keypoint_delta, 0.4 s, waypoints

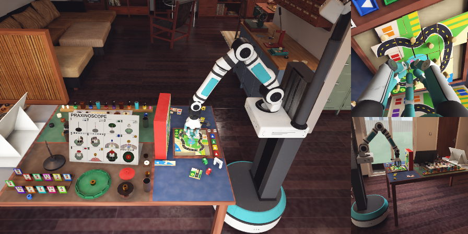R 133 1046 1183, -2 100 0, -94 -2 -33, 16, tips 0 -16 147, 15 -5 147, 10 13 146, -9 13 146, -14 -5 146. Base. Camera 1880, 1 60 80, 100 -2 0

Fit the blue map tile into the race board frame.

R568475363491499530486499506t500496500i503499500m502503501r498503501l496499501 B500500500
